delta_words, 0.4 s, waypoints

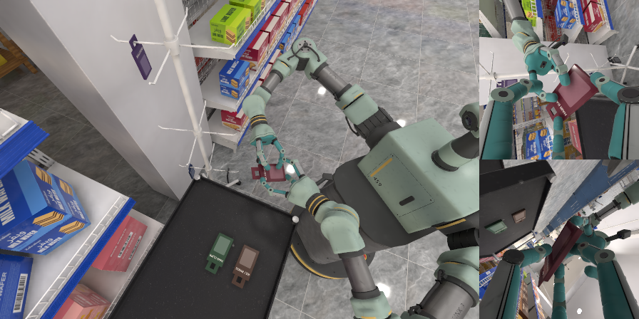R 97 635 338, 21 23 -95, 44 -89 -11, 31, tips 0 -22 147, 21 13 146, -21 13 146. L 119 615 311, -50 36 79, 63 78 4, 89, tips 0 62 146, 33 -19 145, -49 -30 147. Camera 1678, -1 87 50, 100 1 0

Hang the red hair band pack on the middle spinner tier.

R right 2 down 2 near 6 tipaway 0 close 14t500508500i494496500m506496500 L left 1 tipaway 0 close 16t500489501i500500500m513516499
